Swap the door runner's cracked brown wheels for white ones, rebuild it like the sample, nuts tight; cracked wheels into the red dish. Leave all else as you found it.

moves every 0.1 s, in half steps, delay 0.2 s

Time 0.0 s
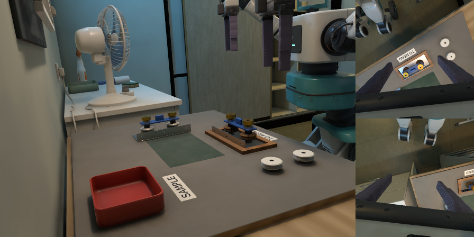C515 R547509533500600500497500400128e571454603 L557520433500600500497500400128e624470403

hold
B505500496
B518500487
B534499476
B544499468
R496502502 L496502502 B545499467
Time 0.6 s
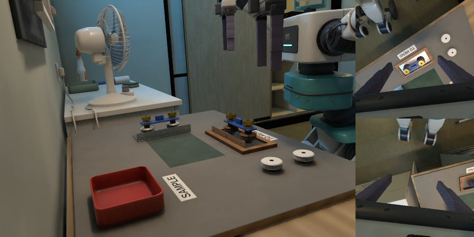C515 R543509536499600500495500400128e569454604 L550519435499600500494500400128e618470403

B538499472
B524499482
hold
hold
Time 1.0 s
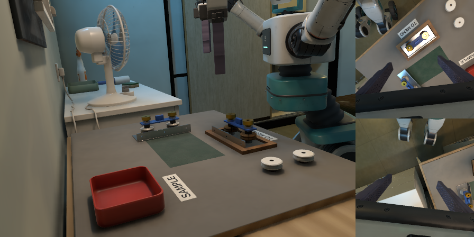C515 R524510546500600500485500401128e558454612 L522520445500600500485500401128e588470408

L504498498
hold
hold
hold
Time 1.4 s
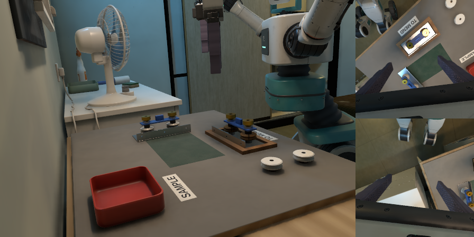C515 R524509547500600500485500401128e557454613 L522520446500600500485500401128e584470408

L508506493500536500460e503514492
L513510485500572500460e519512491
L519514481500590500460e526506495
L519514481500596500500e528504496
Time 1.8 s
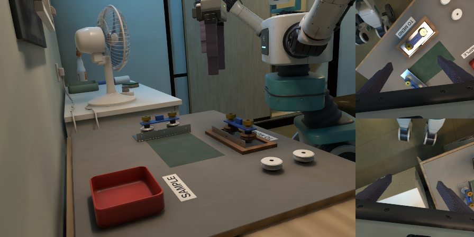C515 R524509547500600500485500401128e557454613 L523521445500600500466500406128e585471408

L519514481500600500460e528504496
L520514480499600502460e531502498
L520514480499600502460e532498501
L520514480498600499460e525510496
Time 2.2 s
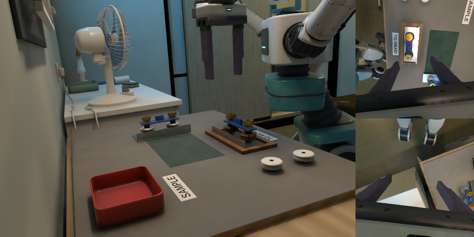C515 R524509547500600500485500401128e557454613 L527524441500600501412500453088e591473406

L520514480498600499460e524512495
L519514481500600500480e524514495
L519514481500600500500e527510497
L520516480500600500500e524520495
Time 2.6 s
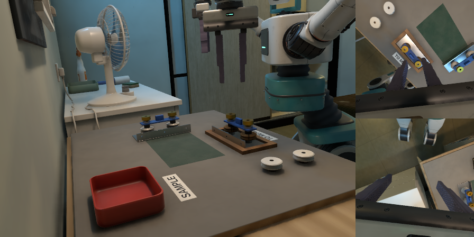C515 R524509547500600500485500401128e557455613 L531527436500600500404500527038e597475405

L520518480497600500500e520530490
L520522483499600502500e519532491
L519534481500596500500e526526495
L519548481498588499500e528518498
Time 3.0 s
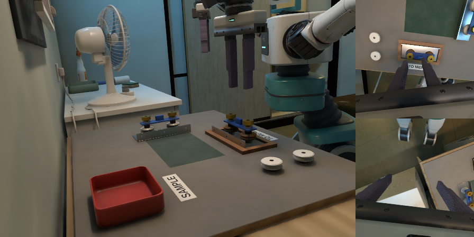C515 R524509547500600500485500401128e557454613 L535531432500600500449500586038e602480404

L511550488498560499500
L505542496500528500500
L501524498
hold
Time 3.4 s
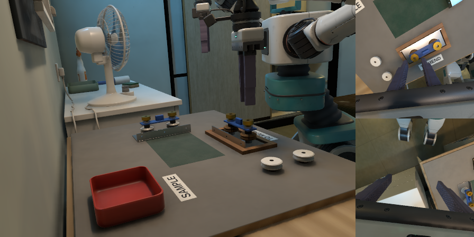C515 R524509547500600500485500401128e557454613 L538541429500600500501500600038e608484403

L500500500500500500500
hold
L500502500
L499518502
L499534502
L499538502
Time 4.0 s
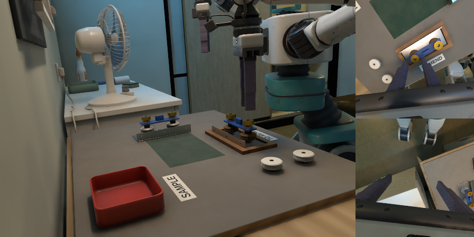C515 R524509547500600500485500401128e557454613 L539543429500600500503500600038e609484403

L500534500
L500520500
hold
hold
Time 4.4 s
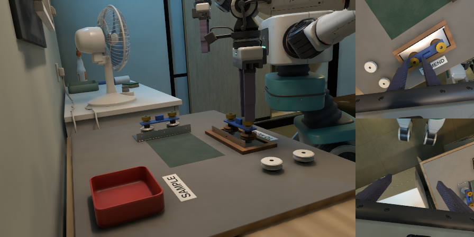C515 R524509547500600500485500401128e557454613 L538550429500600500502500600038e609484403

L500500500500500500462
hold
hold
hold
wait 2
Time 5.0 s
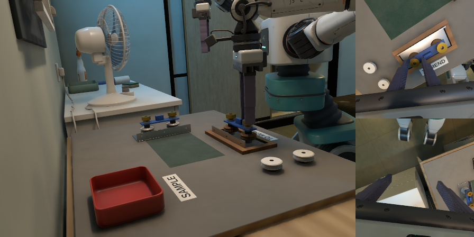C515 R524509547500600500485500401128e557454613 L538551429500600500502500600028e609484403

L500500500500492500500
L500500500500454500500
L500500500500412500500
L500500500500392500500
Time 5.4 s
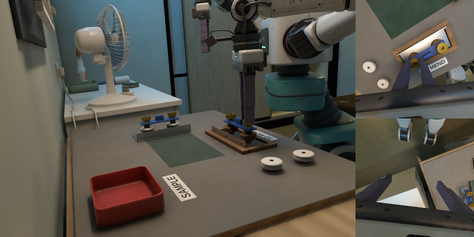C515 R524509547500600500485500401128e557454613 L538551429500600500496500600025e609484403

L500500500500388500500
L500500500500390500500
L500500500500390500500
L500500500500390500500
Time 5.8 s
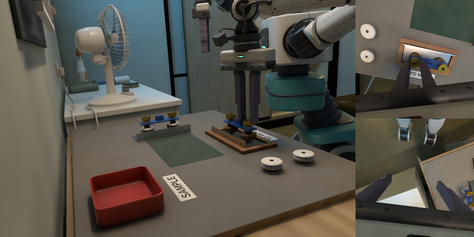C515 R524509547500600500485500401128e557454613 L538551429500600500425500566025e609480405

L500500500500390500500
L500500500500390500500
L500500500500392500500
L499500502500392500500
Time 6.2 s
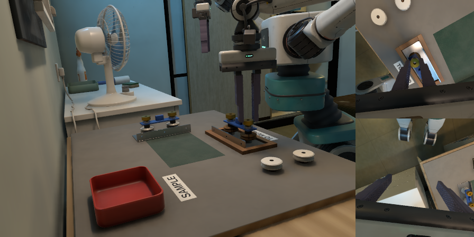C515 R524509547500600500485500401128e557454613 L538551429500600500401500489025e610475407

L499500502500390500500
L499500502500390500500
L500500500500390500500e496462522
L500500500502390501500
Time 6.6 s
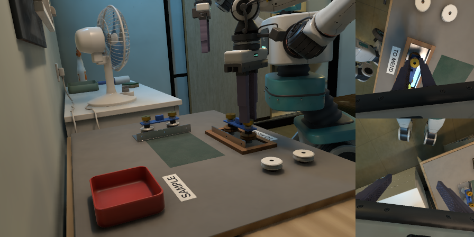C515 R524509547500600500485500401128e557454613 L538551429500600500441500419025e609469409

L500500500500390500500
L499500502500390500500e494472518
L499500502500390500500e496482512
L499500502500392500500e499496502
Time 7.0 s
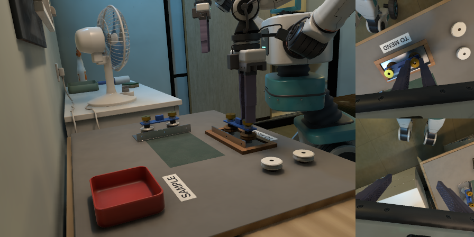C515 R524509547500600500485500401128e557454613 L538551429500600500521500402025e608461414

L500500500502392501500e502506497
L500500500502390501500e500500500
L498500499500390500500e498502499
L498500499500390500500e500498503
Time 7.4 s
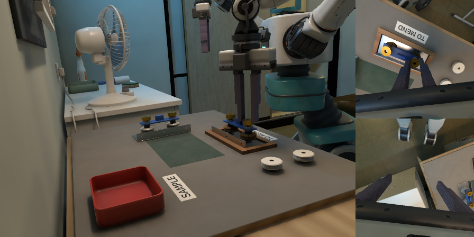C515 R524509547500600500485500401128e557454613 L538551429500600500586500450025e608459415

L500500500500390500500e500498503
L500500500500390500500e502504497
L500500500500398500500e500496503
L500500500500436500500
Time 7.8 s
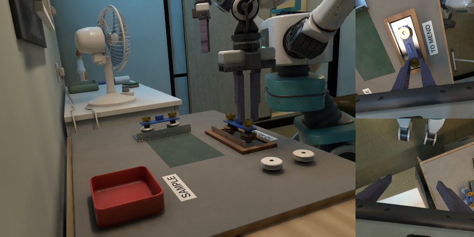C515 R524509547500600500485500401128e557455613 L538551429500600500595500530025e608458416

hold
hold
hold
L500500500500500500510
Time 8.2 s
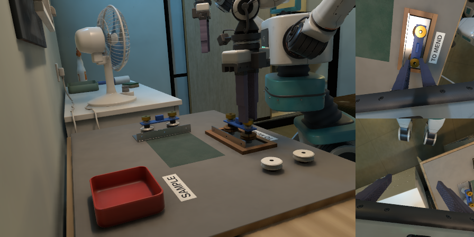C515 R524509547500600500485500401128e557455613 L538551429500600500577500564025e608457417

hold
hold
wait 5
L500500500500524500500
L500500500500566500500
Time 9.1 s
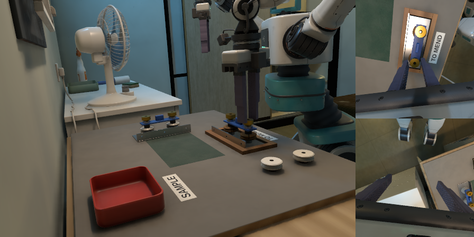C515 R524509547500600500485500401128e557455613 L538551429500600500577500564035e608457417

L500502500500592500500
L500502500500600500500
L500500500500604500500
L500500500500604500500
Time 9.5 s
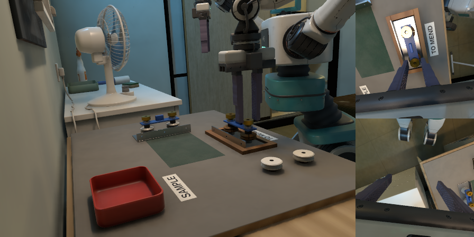C515 R524509547500600500485500401128e557455613 L538551429500600500598500518035e609462413

L500500500500602500500
L500500500500602500500
L500500500498602499500
L500500500498602499500
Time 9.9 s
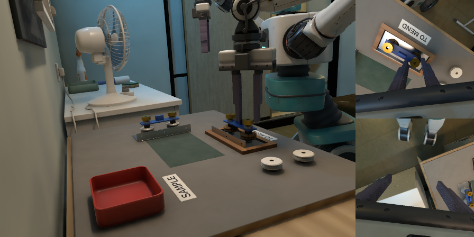C515 R524509547500600500485500401128e557455613 L538551429500600501582501443035e610470409

L500500500500604500500
L500500500500604500500
L500502500500602500500
L500502500500602500500
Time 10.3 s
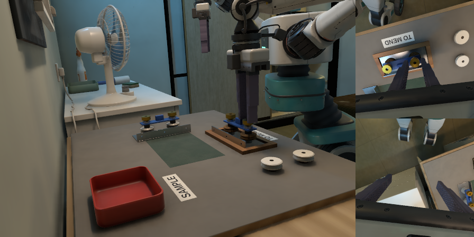C515 R524509547500600500485500401128e557455613 L538551429500600500517500401035e610476406

L500500500500602500500
L500500500500602500500
L500500500499604502500
L500500500499604502500
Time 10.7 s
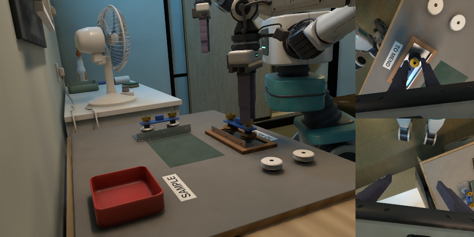C515 R524509547500600500485500401128e557455613 L538551429500600500443501418035e609481404

L500500500498602499500
L500500500498602499500
L500500500500602500500
L500500500500602500500
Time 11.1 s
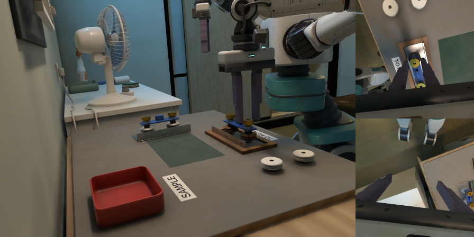C515 R524509547500600500485500401128e557455613 L538551429500600500402500482035e609484403

L500500500500602500500
L500502500500604500500
L500502500500580500500
L500500500500538500500
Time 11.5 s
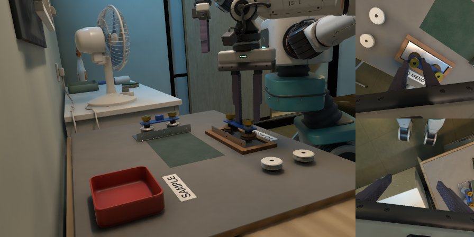C515 R524509547500600500485500401128e557455613 L538551429500600500418500557035e608487402

hold
hold
L500500500500498500465
hold
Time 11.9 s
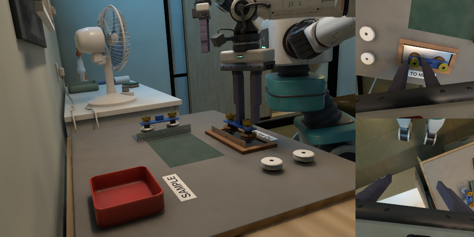C515 R524509547500600500485500401128e557455613 L538551429500600500436500577035e608488402

hold
hold
hold
hold
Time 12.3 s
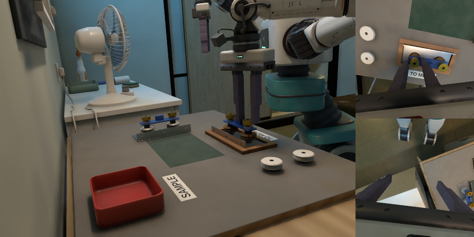C515 R524509547500600500485500401128e557455613 L538551429500600500436500576026e608488402

L500500500500494500500
L500500500500456500500e503498500
L500500500500416500500
L500500500500398500500
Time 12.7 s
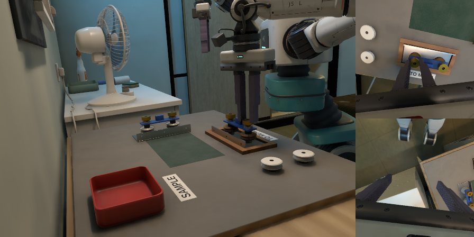C515 R524509547500600500485500401128e557455613 L538551429500600500431500572025e608488402

L500500500500396500500
L500500500500396500500e503492502
L500500500500396500500
L500500500500394500500
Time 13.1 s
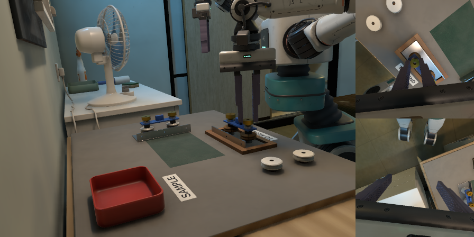C515 R524509547500600500485500401128e557454613 L538551429500600500400500505025e608485403

L500500500500394500500
L500500500500396500500
L500500500500396500500
L500500500500394500500
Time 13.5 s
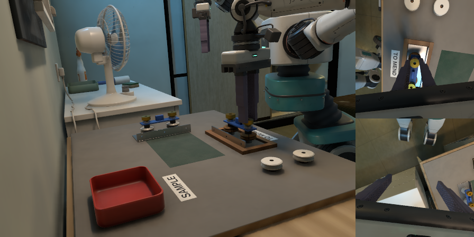C515 R524509547500600500485500401128e557455613 L538551429500600500427500431025e609482404

L500500500500394500500
L500500500500396500500e501484506
L500500500500396500500
L500500500500394500500
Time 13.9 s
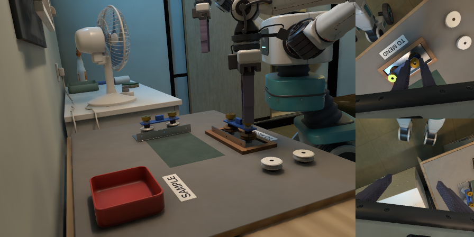C515 R524509547500600500485500401128e557455613 L538551429500600500499500400025e609478406

L500500500500394500500
L500500500500396500500
L500500500500396500500
L500500500500394500500
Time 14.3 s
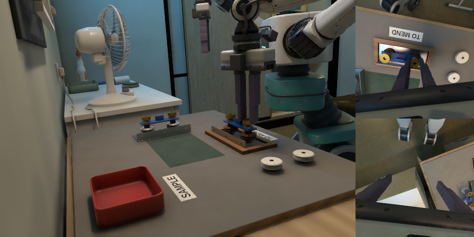C515 R524509547500600500485500401128e557454613 L538551429500600500571500429025e610473407

L500500500500394500500
L500500500500396500500
L500500500500396500500
L500500500500396500500
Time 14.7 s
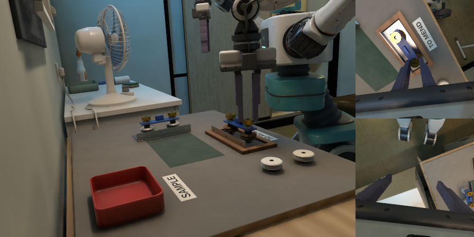C515 R524509547500600500485500401128e557454613 L538551429500600500600500502025e609466411

L500500500500402500500
L500500500500438500500
hold
hold
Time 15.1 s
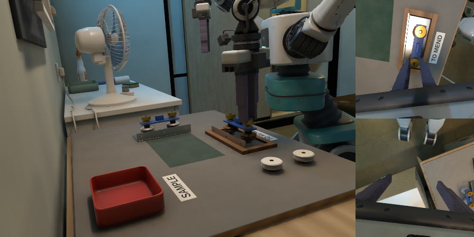C515 R524509547500600500485500401128e557454613 L538551429500600500573500568025e608458416

hold
L500500500500500500510
hold
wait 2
L500500500500526500500
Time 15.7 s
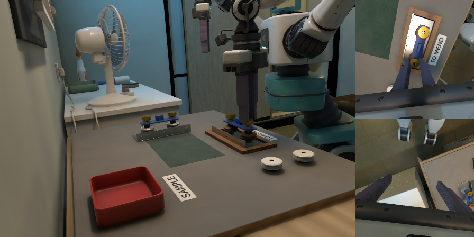C515 R524509547500600500485500401128e557454613 L538551429500600500571500571031e608457417

L500500500500570500500
L500500500500598500500
L500500500500608500500
L500500500500610500500
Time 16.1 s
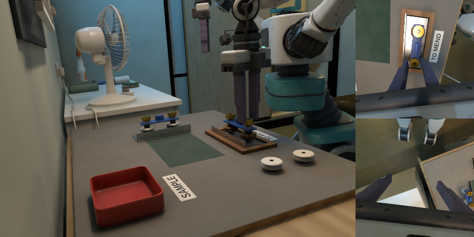C515 R524509547500600500485500401128e557454613 L538551429500600500586500551035e608460415

L500500500500610500500
L501500498498610499500
L501502498498608499500
L500502500500608500500
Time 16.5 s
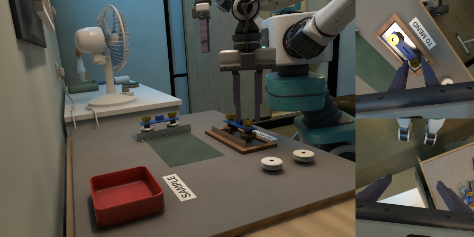C515 R524509547500600500485500401128e557454613 L538551429499600500596501471035e610469410

L500500500500610500500
L500500500498610499500
L500500500498610499500
L500500500500610500500
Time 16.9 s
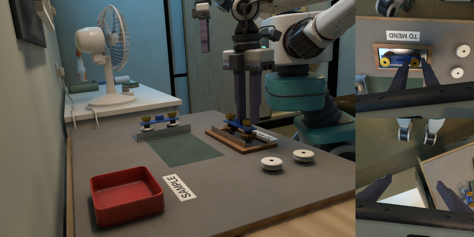C515 R524509547500600500485500401128e557454613 L538551429500600500543500410035e610475407

L500500500500608500500
L500500500500608500500
L500500500500610500500
L500502500500610500500
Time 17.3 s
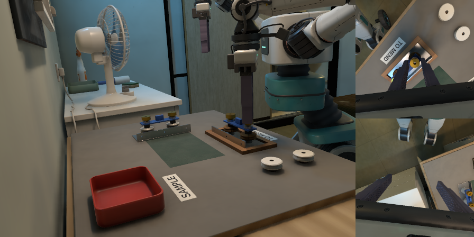C515 R524509547500600500485500401128e557454613 L538551429500600500462500407035e609480405

L500502500500610500500
L500500500499610502500
L500500500499608502500
L500500500500608500500e496520495
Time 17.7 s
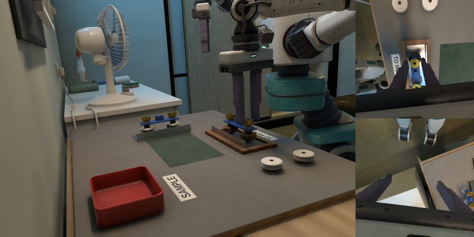C515 R524509547500600500485500401128e557454613 L538551429500600500406500466035e609484403

L500500500500610500500
L500500500500610500500
L500500500500610500500
L500500500500610500500
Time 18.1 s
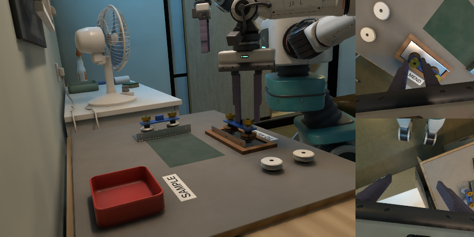C515 R524509547500600500485500401128e557455613 L538551429500600500412500547035e609488402

L500500500500610500500
L500500500499584502500
L500500500499540502500
hold
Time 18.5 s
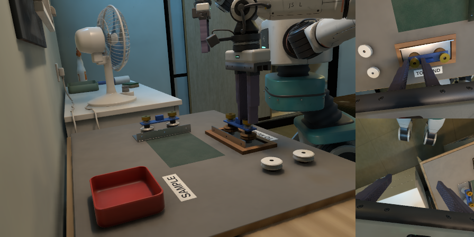C515 R524509547500600500485500401128e557455613 L538551429500600500476500597035e608490402

hold
L500500500500498500465
hold
hold
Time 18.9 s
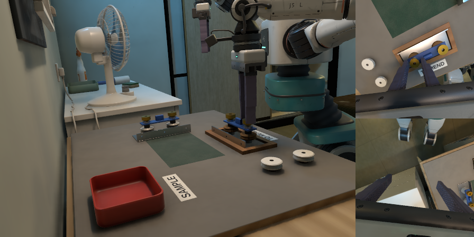C515 R524509547500600500485500401128e557455613 L538551429500600500494500600035e608490402

hold
hold
hold
L500500500500492500500
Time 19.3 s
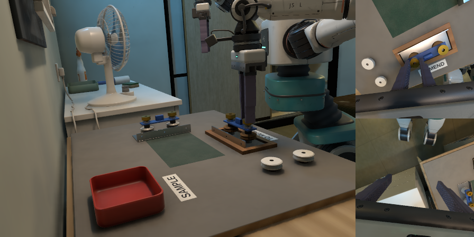C515 R524509547500600500485500401128e557455613 L538551429500600500493500600025e608490402

L500500500500454500500
L500500500500414500500e500498500
L500500500500394500500
L500500500500390500500
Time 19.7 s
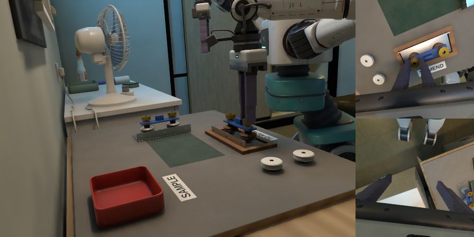C515 R524509547500600500485500401128e557455613 L538551429500600500478500598025e608489402

L500500500500390500500
L500500500502392501500
L500500500502392501500
L500500500500390500500
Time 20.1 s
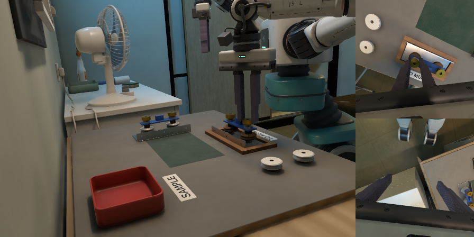C515 R524509547500600500485500401128e557454613 L538551429500600499414500551025e608487402

L500500500500390500500e500490503
L500500500500390500500
L500500500500390500500
L500500500500390500500
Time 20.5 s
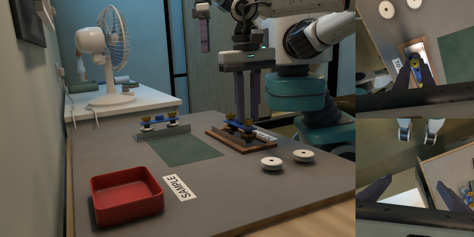C515 R524509547500600500485500401128e557454613 L538551429500600500404500471025e609484403

L500500500500390500500
L500500500500392500500
L500500500500392500500
L500500500500390500500e502484507
